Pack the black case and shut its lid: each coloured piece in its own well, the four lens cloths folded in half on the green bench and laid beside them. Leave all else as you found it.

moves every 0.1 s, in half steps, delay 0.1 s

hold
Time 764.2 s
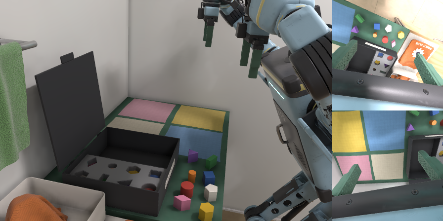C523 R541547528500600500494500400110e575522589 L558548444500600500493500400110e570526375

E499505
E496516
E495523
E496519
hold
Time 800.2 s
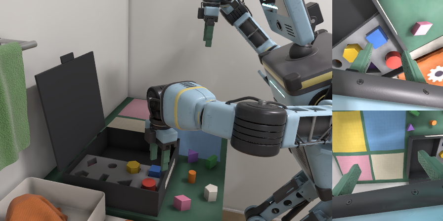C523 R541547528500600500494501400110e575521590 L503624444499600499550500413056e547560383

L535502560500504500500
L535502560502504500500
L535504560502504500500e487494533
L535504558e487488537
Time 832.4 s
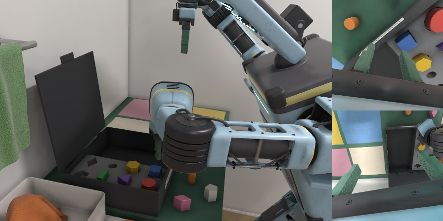C523 R517547495500600500494500400110e552521557 L511625454499600500411499455048e513568378

L566502521500474500500
L564506521502474500500
L560514519502474498500e498502526
L549530514500480498500
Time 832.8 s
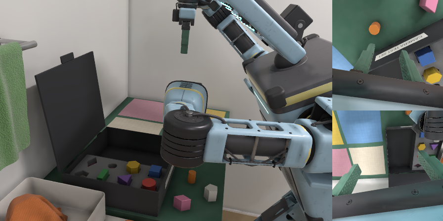C523 R517547495500600500494500400110e552521557 L524626459500600501420500440048e513568384

L537544511500488500500
L519558507
L506564502
L502562498
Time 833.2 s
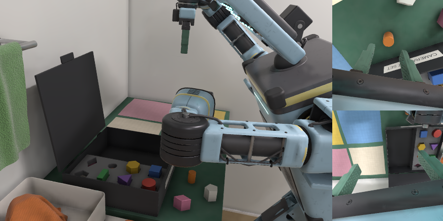C523 R517547495500600500494500400110e552522556 L531637461500600500425500433048e513575387

L500554500
L500542500
L500530500
L500516500
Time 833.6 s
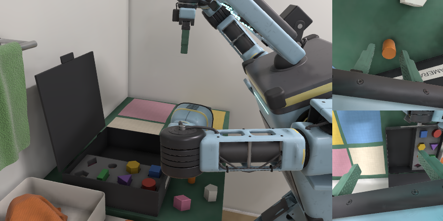C523 R517547495500600500494500400110e552522556 L531647461500600500425500433048e513581387

hold
hold
hold
L500498500500500500464
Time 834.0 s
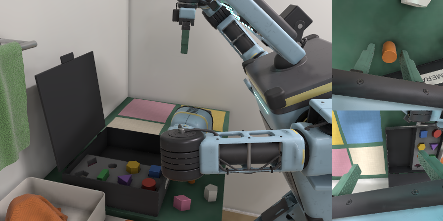C523 R517547495500600500494500400110e552522556 L531649461500600500425500433048e513581387

hold
hold
hold
hold
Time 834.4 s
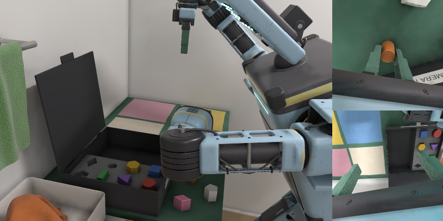C523 R517547495500600500494500400110e552522556 L531648461500600500425500433025e513581387

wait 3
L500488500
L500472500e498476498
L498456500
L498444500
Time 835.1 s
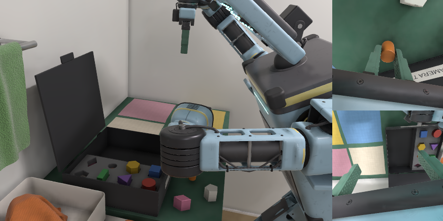C523 R517547495500600500494500400110e552521556 L531643461500600501425500433025e513577387

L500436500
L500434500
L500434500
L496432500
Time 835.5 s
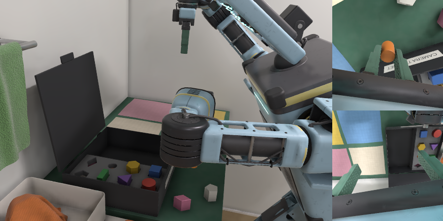C523 R517547495500600500494500400110e552522556 L531629461500600501425500433026e513570386

L486436499
L472444498500498500500e503466490
L456460497500492500500e503474488
L442474496498486500500e503482488
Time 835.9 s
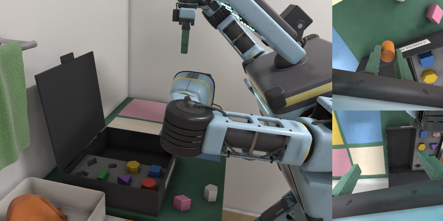C523 R517547495500600500494500400110e552521557 L525617460500600501427500432025e513563384

L433490495498486500500
L433500495500488500500
L433508493500488500500
L431506493500488502500
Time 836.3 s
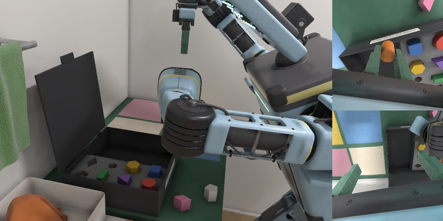C523 R517548495500600501494501400110e552521557 L511616459501600500434500425025e513563382

L433506495500488500500
L433506495500488500500
L431506495500488502500
L433506495498488502500
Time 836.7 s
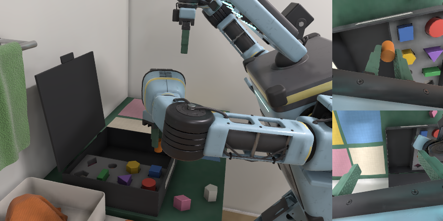C523 R517547495500600500494500400110e552521557 L496617458501600500441501419025e513565383

L435506495498488500500e499500512
L433506495500488500500e499498514
L433506495500486502500
L431504495500486502500
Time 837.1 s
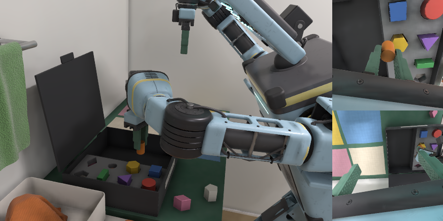C523 R517547495500600500494500400110e552521557 L482618457500600500449500414025e513565387

L435514495500488500500
L435514495500488502500
L442518496500488502500
L452520498500490502500
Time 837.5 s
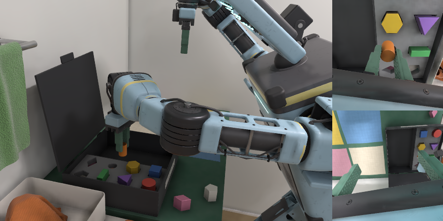C523 R517547495500600501494501400110e552521557 L468621455500600500457500410025e513568393

L464518499500492502500
L474514500
L486508501500498500500
hold
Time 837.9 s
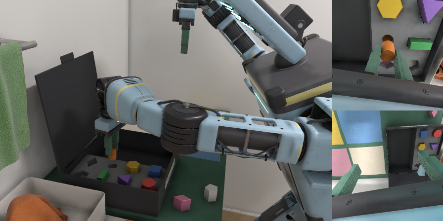C523 R517547495500600501494501400110e552521557 L462624455500600500461500408025e513570397

hold
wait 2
L500502500
L500504500
L500508500
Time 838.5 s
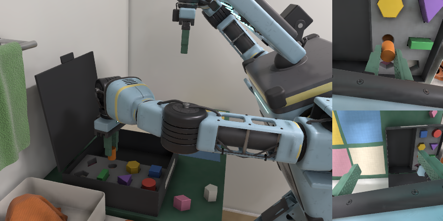C523 R517547495500600500494500400110e552521557 L462625455500600500461500408025e513570397

L502510500
L502510500502498500500
L500510498
L500510498
